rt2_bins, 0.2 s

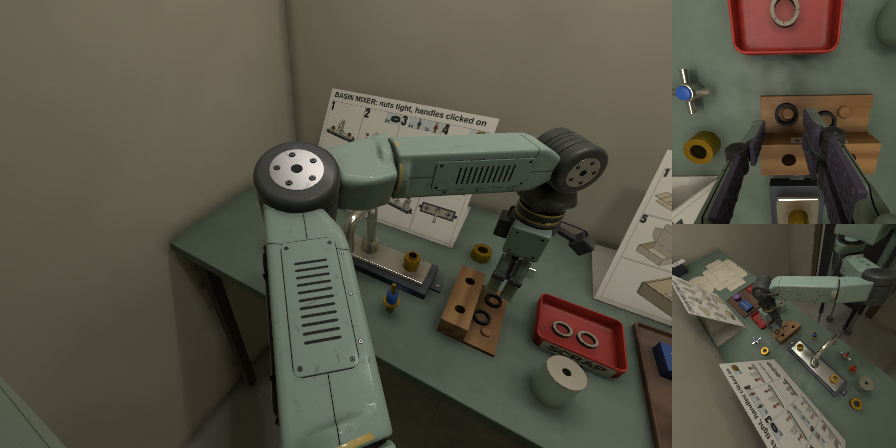R 719 -22 72, 0 0 -100, -100 2 0, 39. Base. Head 31 40. Camera 229 44 523, 66 40 -64, 52 -86 0

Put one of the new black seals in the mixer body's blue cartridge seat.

0 127 128 126 128 128 128 174 128 128 128 128 128
